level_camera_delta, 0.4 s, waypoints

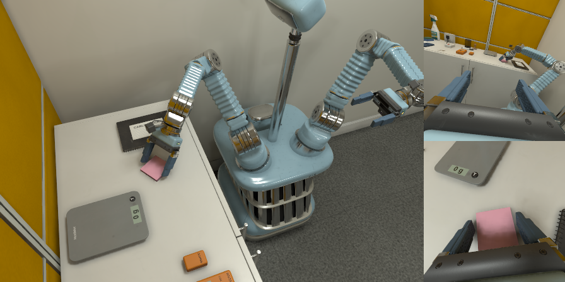R -185 850 641, -40 75 -53, -80 0 60, 85. L 504 706 755, -94 7 -34, -34 -5 94, 94. Camera 872, 0 75 66, 100 -1 0

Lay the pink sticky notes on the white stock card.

R501496501500499500487 L500500500
